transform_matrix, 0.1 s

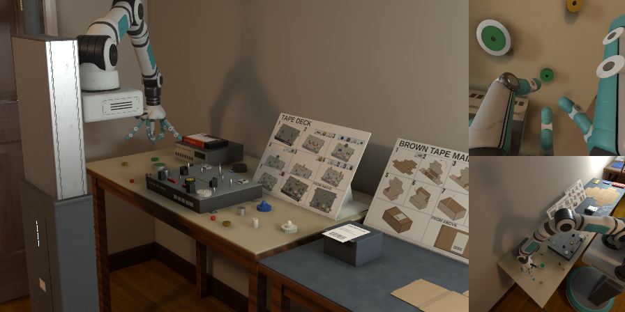R 516 433 896, 0 0 -100, 62 78 0, 39, tips 0 -28 146, 110 -36 131, 16 22 146, -16 22 146, -111 -36 131. Base. Camera -732 -1683 1484, 60 76 -26, 78 -62 0
matrix: -0.784 0.621 0.005 0.516 0.621 0.784 0.002 0.433 -0.002 0.004 -1.000 0.896; gripper: 0.039; thumb: 0.000 -0.028 0.146; index: 0.110 -0.036 0.131; middle: 0.016 0.022 0.146; ring: -0.016 0.022 0.146; little: -0.111 -0.036 0.131
base: 0.000 0.000 0.000

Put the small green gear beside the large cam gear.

matrix: -0.778 0.628 0.003 0.514 0.628 0.778 0.001 0.433 -0.002 0.002 -1.000 0.874; index: 0.113 -0.036 0.129; middle: 0.017 0.022 0.146; ring: -0.016 0.023 0.147; little: -0.113 -0.037 0.129
